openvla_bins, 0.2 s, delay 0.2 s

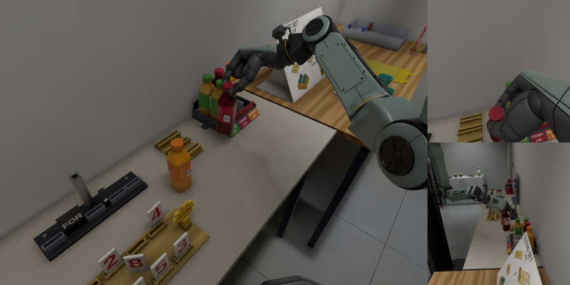R 44 -160 741, -62 72 32, -38 -63 68, 13, tips 19 33 148, 21 76 150, 8 54 76, -14 51 67. Base. Camera 606, 2 -74 -68

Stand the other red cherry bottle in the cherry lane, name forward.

136 119 132 129 150 149 0 128 128 128 128 128 128 128 128 128 128 128 128 128 128 128
